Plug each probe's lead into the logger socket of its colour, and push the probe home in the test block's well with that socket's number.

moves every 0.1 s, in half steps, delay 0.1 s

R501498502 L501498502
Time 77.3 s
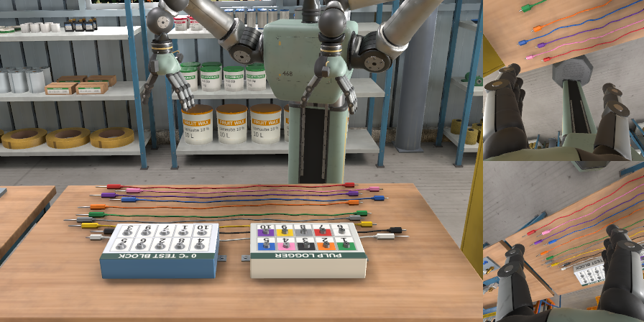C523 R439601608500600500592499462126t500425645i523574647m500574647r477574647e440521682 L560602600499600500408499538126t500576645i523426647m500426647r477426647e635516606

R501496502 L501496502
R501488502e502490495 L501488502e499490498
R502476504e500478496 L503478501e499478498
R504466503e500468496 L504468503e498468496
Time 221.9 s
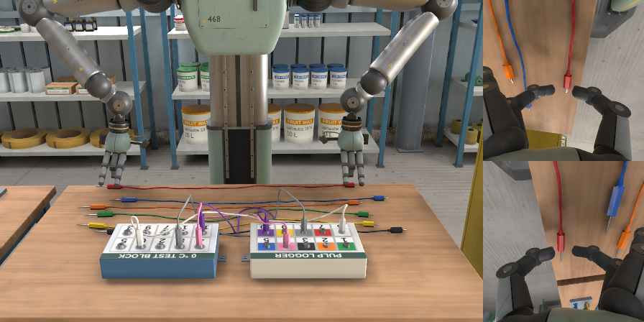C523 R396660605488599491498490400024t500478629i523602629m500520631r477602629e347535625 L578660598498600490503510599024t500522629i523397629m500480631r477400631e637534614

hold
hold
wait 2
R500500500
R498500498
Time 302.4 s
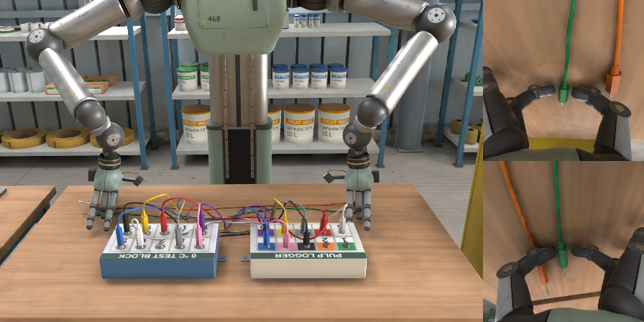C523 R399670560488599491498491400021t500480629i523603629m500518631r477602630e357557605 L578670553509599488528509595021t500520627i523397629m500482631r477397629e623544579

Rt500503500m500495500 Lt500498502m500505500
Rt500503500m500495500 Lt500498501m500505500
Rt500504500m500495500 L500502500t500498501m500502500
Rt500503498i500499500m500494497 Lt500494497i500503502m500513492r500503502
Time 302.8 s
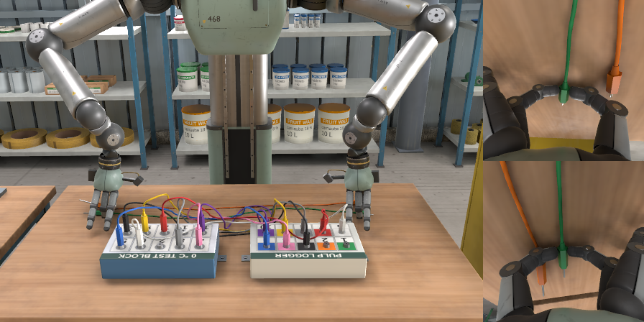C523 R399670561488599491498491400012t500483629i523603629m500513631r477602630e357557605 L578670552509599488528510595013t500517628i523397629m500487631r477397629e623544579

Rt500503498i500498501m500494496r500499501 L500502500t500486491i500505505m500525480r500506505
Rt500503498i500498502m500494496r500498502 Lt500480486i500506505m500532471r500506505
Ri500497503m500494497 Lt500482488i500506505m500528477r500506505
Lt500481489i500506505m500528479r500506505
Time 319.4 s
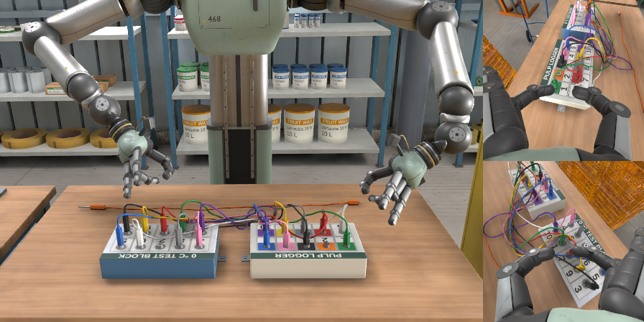C523 R446624521562565456454485413024t500478629i523603629m500520630r477603629e355553605 L567627502419556486485504599025t500522629i523400631m500479631r477400631e624542578

R428464562509490530500 L523468579503502464500
R428476564511490530500 L521478585503502464500
R426488566511490530500 L517490592501502464500
R428498568509490530500 L511498590501502466500
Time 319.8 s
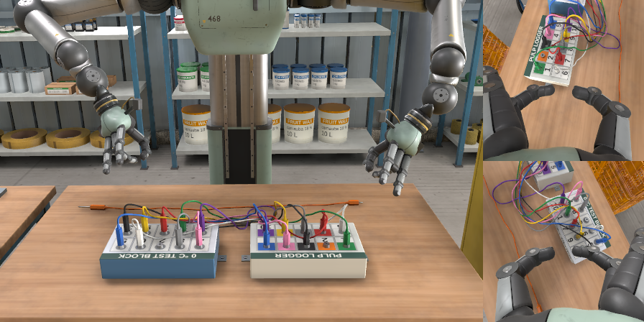C523 R430617535548580465463483409024t500478629i523603629m500520630r477603629e349537612 L573621519437577487488507599025t500522629i523400631m500479631r477400631e633529593

R428510568509488532500 L507508592503502466500
R430522566511488532500 L505518592503504464500
R432532564511490532500 L503528590501504464500
R436542562509490530500 L501536586501502464500
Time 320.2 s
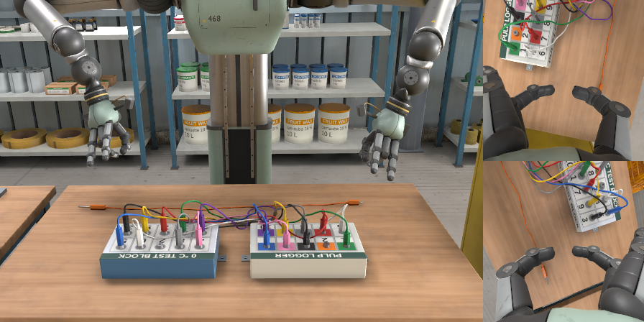C523 R415621549531592475475482405024t500478629i523603629m500520630r477603629e347528619 L575624539459591488491509599025t500522629i523400631m500479631r477400631e637526605

R440552560509490530500 L499544584501500464500
R446560556511490532500 L497550580501502464500
R454568549511490532500 L496558570501502464500
R457576545509490532500 L496566564503502464500e482530433
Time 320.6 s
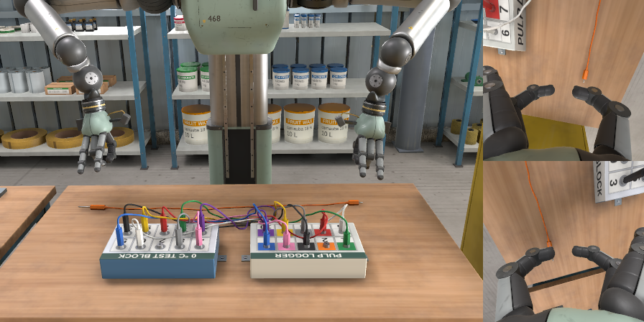C523 R401632562510598483486485402024t500478629i523603629m500520630r477603629e347528621 L575635556485598489495510599025t500522629i523400631m500479631r477400631e637528607

R465584537509490532500 L496574554501502464500e469540411
R473588529509490530500 L497576542499502466500
R483582521507494522500e517558465 L497574532501500476500
R490566514 L499564520
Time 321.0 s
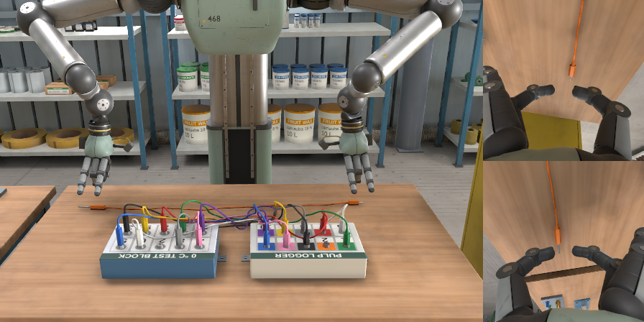C523 R394651569490599490496490401024t500478629i523603629m500520630r477603629e349540616 L575651567509599490498510599025t500522629i523400631m500479631r477400631e631536590

R496548508 L500550512500500496500
R500532508 L502532508
R500514504 L500516504
R500504502
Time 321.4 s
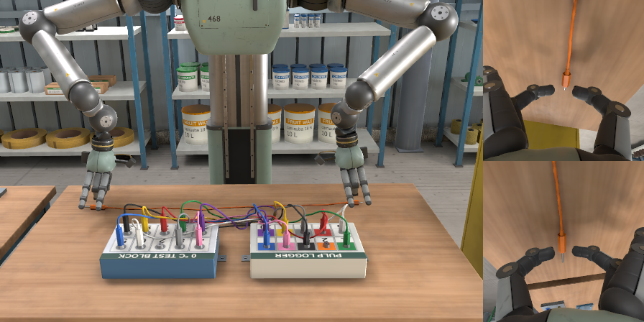C523 R393661570487599491496490401024t500478629i523603629m500520630r477603629e351546613 L575661569513599491498510599025t500522629i523400631m500479631r477400631e627543584

R500500500
hold
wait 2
R502498502
R502498500 L502500500
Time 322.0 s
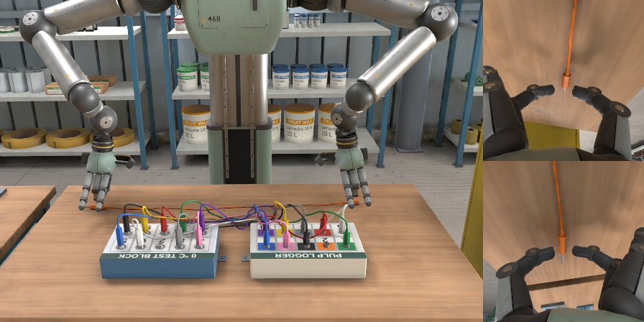C523 R393661570488599491496490401024t500478629i523603629m500520630r477603629e351546613 L575661569513599490498510599025t500522629i523400631m500479631r477400631e627544585

R502498500
hold
L500498502
R500498502
R500502502 L500504502
R498514500500506500500 L500516500
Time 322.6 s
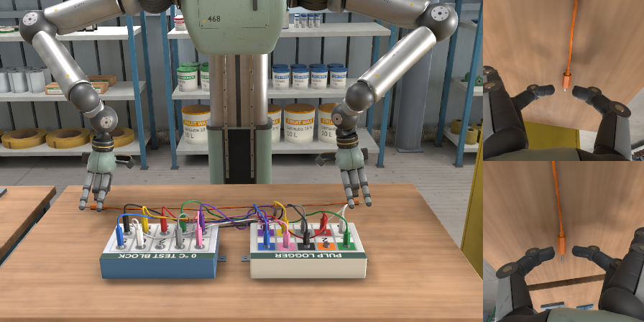C523 R393661570488599491496490401024t500478629i523603629m500520630r477603629e351546613 L575661569513599490498510599025t500522629i523400631m500479631r477400631e627544585

R496528498500508500500 L500526502500502500500
R496536498500508500500 L502534502
R498534500 L500534502
R500526502 L500526502
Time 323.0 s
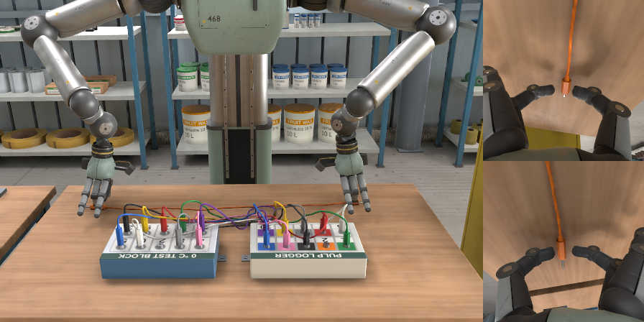C523 R392666570487599491492490401024t500478629i523603629m500520630r477603629e352549612 L575667568513599490499510600025t500522629i523400631m500479631r477400631e625546584

R500516504 L500516502
R502506502
hold
L500502500
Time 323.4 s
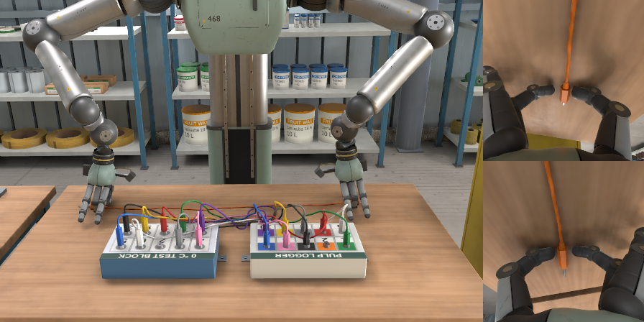C523 R392670570487599491491490401024t500478629i523603629m500520630r477603629e353552612 L575670569513599491499510600024t500521628i523400631m500479631r477400631e624548583

hold
Rt500502500m500497500 Lt500499501i500498498m500503500r500497498
Rt500504500m500495500 L500500500t500497501m500505500
Rm500495500 Lm500505500
Rt500504500m500495500 Lt500497501m500505500
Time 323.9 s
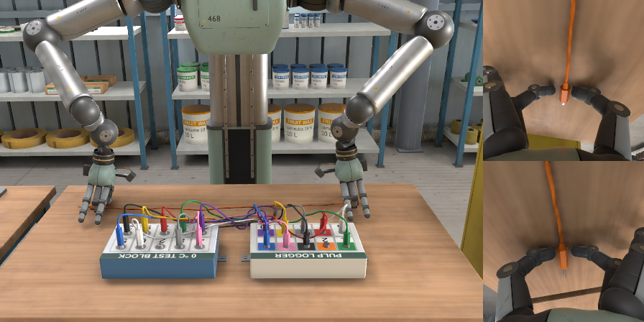C523 R392670570487599492491490401020t500480628i523603629m500518630r477603629e353552612 L575670569512599491499509600021t500520628i523400632m500482631r477399630e624548583

Rm500495500 Lt500497501i500497497m500505500
Rt500503500m500495500 Lm500505500
Rt500498500m500499500 Lt500497501m500505500
Rt500501499i500498502m500495497r500499501 Lt500494497i500498498m500512493r500502502
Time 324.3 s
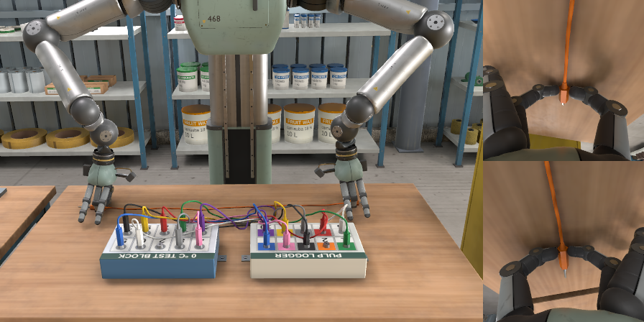C523 R392670570487599491491490401012t500483629i523603629m500513631r477603629e353552612 L575670569512599491499510600012t500517629i523401632m500487631r477398629e624548583

Rt500503499i500497503m500494497r500498502 Lt500486491i500501500m500524482r500506505
Ri500496504r500497502 Lt500486490i500503502m500524481
Ri500498502r500498502 Lt500486492i500503502m500521486r500506505
R500490502t500503499r500499501 L500490502500500502500t500489494m500518490r500506505
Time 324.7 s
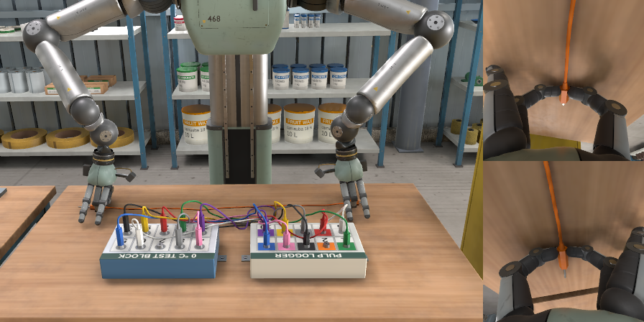C523 R392670570487599491491490401010t500483629i523600632m500512630r477600631e353552612 L575670568512599490499510600008t500515627i523407637m500489629r477403633e624548583

R502468500500500498500r500497502 L500472500500500504500t500490495r500506505e512478508
R510442492500500492500t500503498r500499501 L498448494500500510500t500489494m500518488r500503502e521462519
R523424477499500482500t500504498m500495498r500499500 L491428482501500520500i500496497m500519487r500500499
R535418465499498474500m500494498r500498501 L481420467501500528500i500498498r500501500
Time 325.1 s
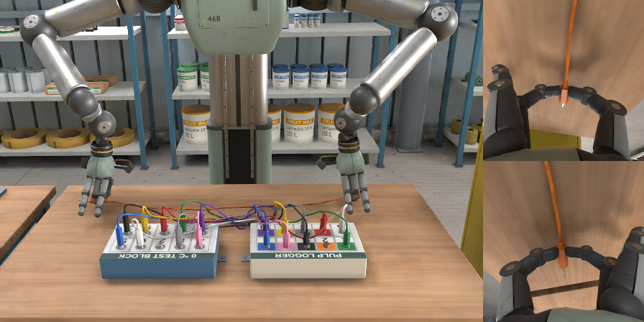C523 R394662568491599491491491401009t500484628i523600632m500511630r477599633e352548613 L574662567507599491498509600007t500515628i523410639m500490630r477409639e627544585

R547422455499498470500t500505498i500499501m500493497 L474426451501500534500i500499499
R552428446499498468500t500506498m500492496r500498502 L470436441503502534500t500487492m500521485r500499499
R554432440499498466500t500507497m500491495r500498502 L468440435503502536500i500498498
R554436438501498466500i500499501m500490495 L468444433501500536500t500488493i500497498m500520486r500497498
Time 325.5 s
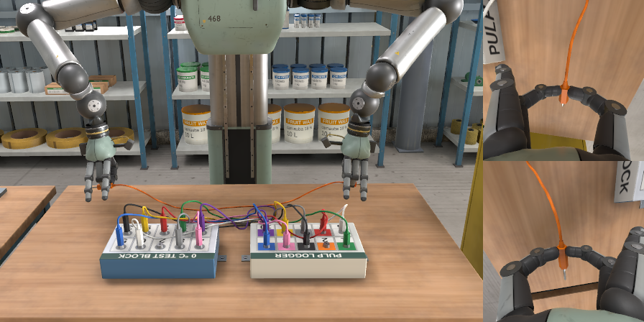C523 R405645558514599490491491401008t500485629i523599633m500510631r477596634e350541613 L568647556483598492498508600007t500515628i523413642m500490630r477414642e633534595

R556438438501498466500t500507496m500489494r500498502 L468448433501500536500t500490494i500497498m500517489r500497498
R558440438499498466500t500508496i500499501m500488493r500498501 L468452433501500534500i500497498
R558444436499498466500m500487492r500499500 L468456429501500534500
R558448434499498464500t500509495i500499501m500486492r500501499 L468460429503502536500e489500470
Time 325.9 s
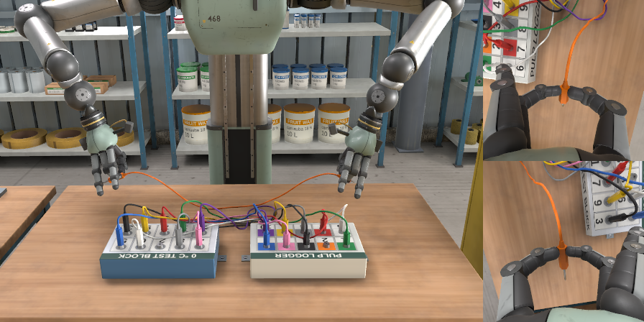C523 R417632544538592490490494401008t500485629i523598633m500511631r477593637e351541609 L560636541458590493496506600007t500515628i523414642m500490630r477414642e633531595

R558450430499498462500r500499501 L468464427503502536500e485500462
R558454428499496462500t500510495m500485491 L466466427501500534500
R558460428499496462500t500510494i500499501m500484490r500497502 L466472427501500534500
R556466430499498464500 L468476427501500536500
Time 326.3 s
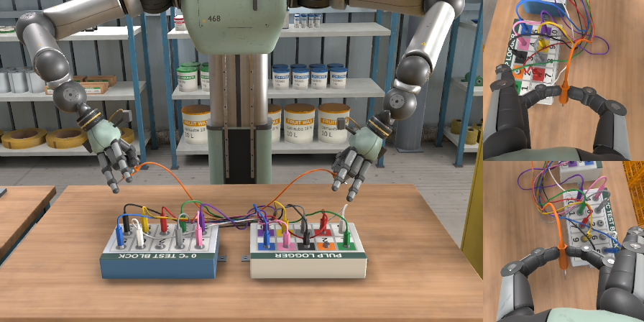C523 R430622528562578492491496400007t500485629i523597634m500511631r477593637e354546600 L553628525436577495496503600007t500515628i523414642m500490630r477414642e631532588

R556468428499498464500t500511493m500482488e534530445 L468478425501500536500
R556470428499498462500r500499501 L468480427501500534500
R556472426499498462500 L468482425501500534500
R554478428499498462500t500512492i500499501m500480487r500498501 L470492425501500534500
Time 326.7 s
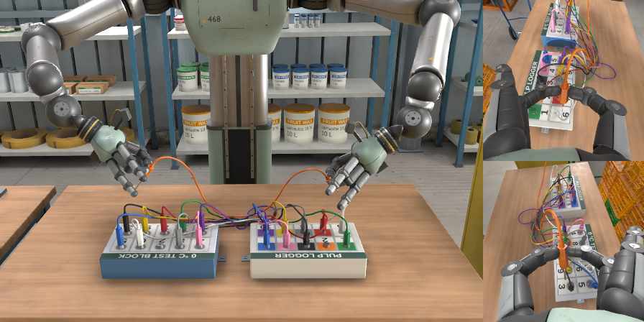C523 R443615512581558493493498400007t500485629i523596635m500511631r477591638e362553589 L545623508418558497496501600007t500515628i523414642m500490630r477414642e624537578

R552490428499498464500 L470504427501500534500
R544516437499498466500t500513491m500479485 L474526437501500534500m500518488
R525554459499500470500t500514491i500499501r500499501 L487556458501500532500
R509580480499500476500m500478484 L495574480501500524500t500487492m500521485
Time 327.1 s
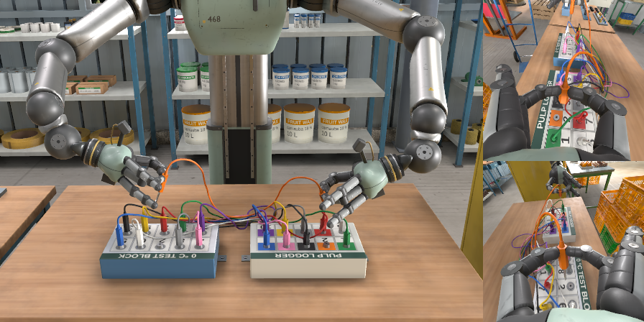C523 R453616497594535495495499400007t500485629i523595635m500510631r477589639e375560574 L539626493406535498498498600007t500515628i523414642m500490630r477414642e611549566

R502578496 L498570496500500512500t500485490m500524481
R500558500t500515490i500499501m500477483 L500554502m500525481
R498542504m500476482 L500538506t500488493i500499499m500521486r500499499
R498524504 L500522504t500489495m500518489r500498499
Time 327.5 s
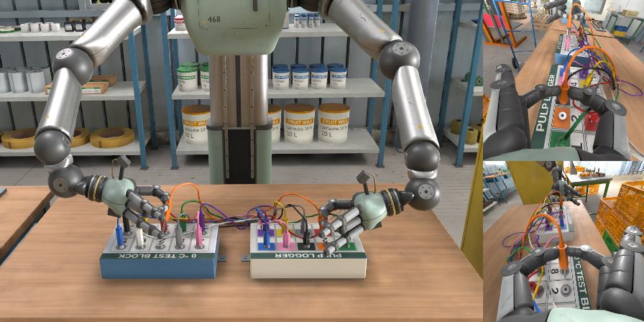C523 R454631495596527495495499400007t500485629i523594636m500510631r477588640e389565566 L539640492404527499498497600007t500515628i523414642m500490630r477414642e596563560

R500510504t500516489i500499501m500475481 L500510502t500489494i500498498
Lr500496497
Rt500517488i500499501m500474479r500499500
hold
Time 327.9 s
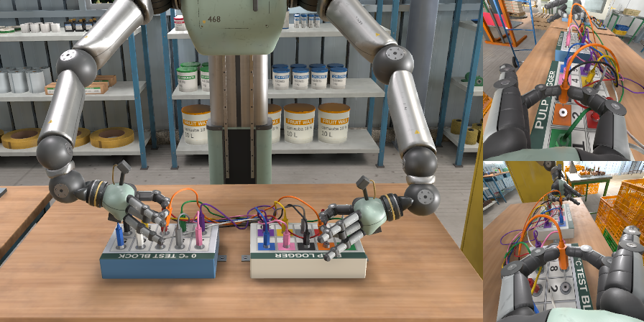C523 R454634495596528495495499400007t500485629i523593637m500510631r477588640e392565564 L539643492404528499498498600007t500515628i523417644m500490631r477414642e592566560

R500498504500502500500t500518487m500473478r500498501
Ri500499500m500472478r500496502
Ri500499501m500472477 L498494504
Rt500519486i500498501m500471476r500497502
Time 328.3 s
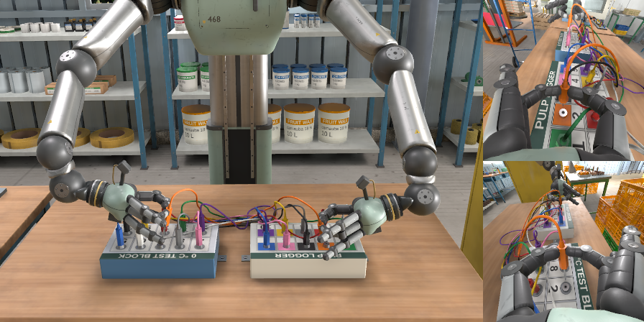C523 R454634495596528494494499400007t500485629i523591638m500510631r477585642e391566565 L539642492404528499498498600007t500515628i523417644m500490631r477417644e592566560

R500496504i500496502m500471475r500498501 L500496504
hold
Rt500520485i500496503m500470474r500498501
Rt500521484i500494503m500469473 L500498504
R494502504i500496502m500469472r500498501 L504502506
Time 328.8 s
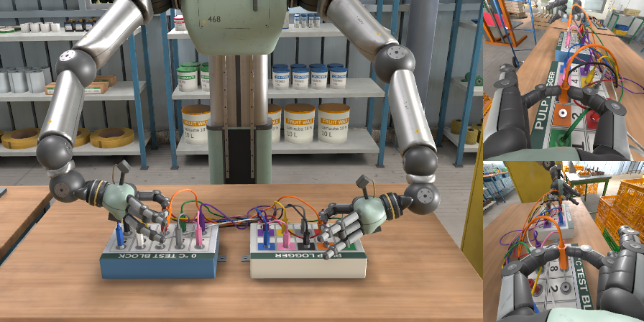C523 R454634495596528494494499400007t500486629i523588640m500510631r477582643e391566565 L539642492404528499498498600007t500515628i523417644m500490631r477417644e593565560

R488508504 L508506508
R488510504t500522483i500497501m500468471r500498501 L508508506
R494510504i500496502m500467470 L504508504
R500510506 L500508504
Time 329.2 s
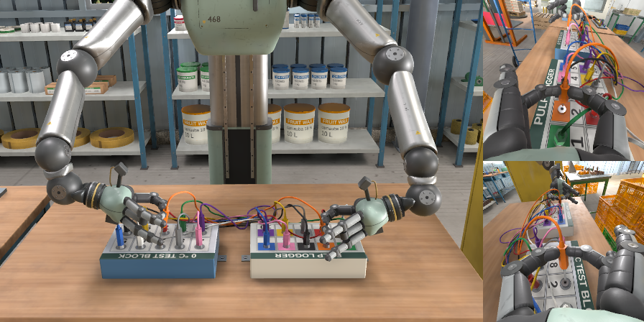C523 R452635495596528494494499400007t500486629i523583643m500510631r477580644e392566564 L541644492404528499498498600007t500515628i523417644m500490631r477417644e592566560

R500508504t500522481i500497501m500466468r500498501 L498508504
R500508506 L496508504
R500508504 L496508504
R496508504 L500508504
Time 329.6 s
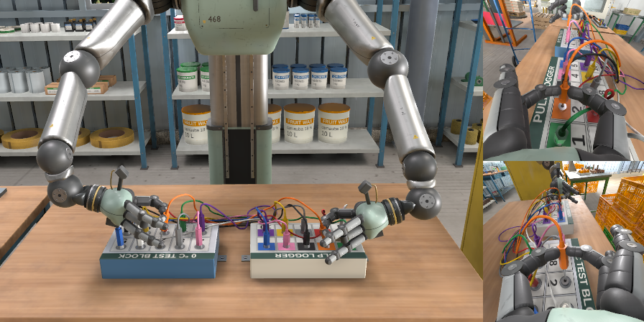C523 R452637495596529494494499400007t500486629i523578645m500511631r477579645e394566563 L541646493404528499498498600007t500515628i523417644m500490631r477417644e588569559

R488506504 L504506504t500488493i500494496m500520487
R484508506500500506500 L508504504502500496500t500485491m500523483
R484510506501500518500 L512504504504500490500t500483489m500527479
R484510506501500524500 L514504506504498488500t500481487m500530475
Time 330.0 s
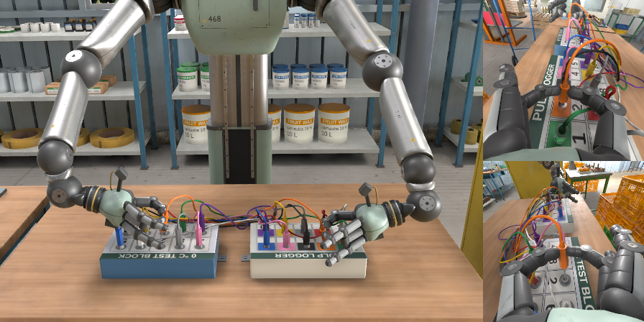C523 R451638495595531494494499400006t500486629i523578645m500510631r477578645e394566563 L541647493404528499498497600007t500514628i523417643m500490631r477417644e586570559

R484506507501500528500 L518504507504498486500t500479485m500532472
R484506507501500530500 L520504507506500486500t500477482m500535467
R486504506501500528500 L520504507506500486500
R492500504501500520500 L518502507504500490500t500477482m500537464
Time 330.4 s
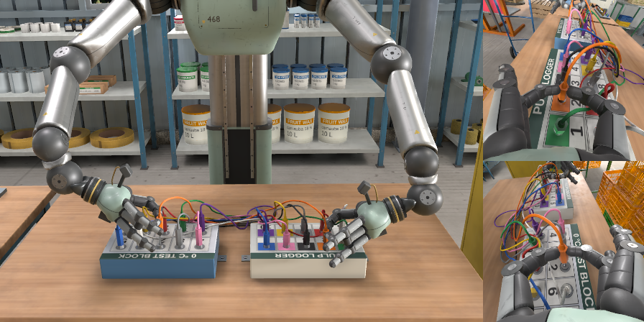C523 R448641496587549494494498400007t500486630i523578645m500511632r477578645e386564567 L543648493407536500498495600007t500513629i523416643m500488633r477417644e591565559

R494498504 L518502507
hold
Rt500522481m500465465 Lt500477481m500538462
hold
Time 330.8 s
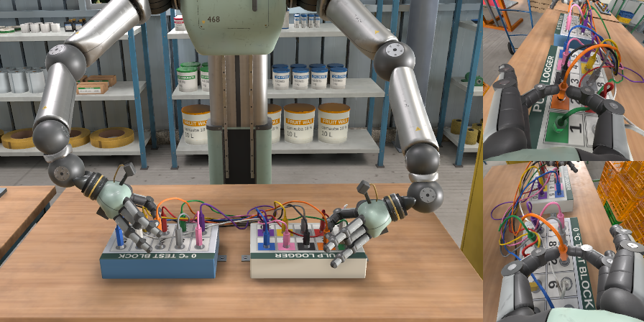C523 R447641496583555494494498400008t500486630i523578645m500511633r477578645e384563568 L543648493408539501498493600007t500513629i523416643m500488634r477417644e592564558

hold
R498508504 L516504507
R498518504 L518508507
R498528504 L518514507
R496530504 L518520507
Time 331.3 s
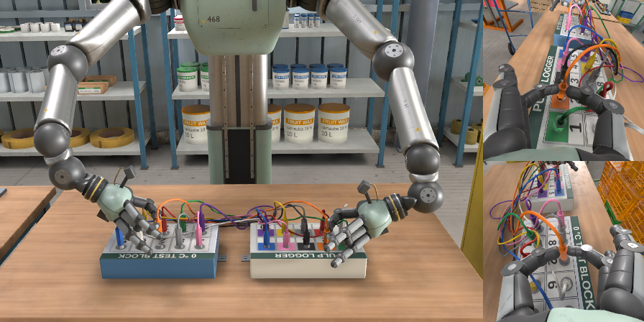C523 R447643496583555494494498400008t500486630i523578645m500511633r477578645e385563567 L544648493408539501498494600007t500512629i523416643m500487634r477417644e592564558

R496534504 L518524507
R496536504 L516526507
R494534504 L516530505t500477481m500540460
R494532504t500524481m500463465 L518526505
